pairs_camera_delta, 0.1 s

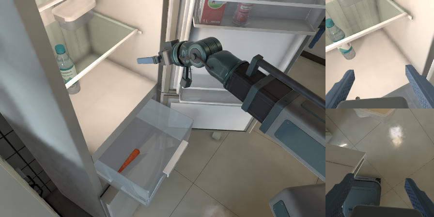R 624 -281 1051, -7 63 77, 99 -6 13, 80. L -36 -169 771, -59 -13 80, 77 -37 51, 80. Camera 1086, 7 -63 -77

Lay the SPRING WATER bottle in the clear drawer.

R: position x=+0 y=+0 z=+0 rotation rx=+0.1 ry=+0.0 rz=+0.0 | L: position x=-48 y=-13 z=-28 rotation rx=+6.8 ry=-5.1 rz=+0.2
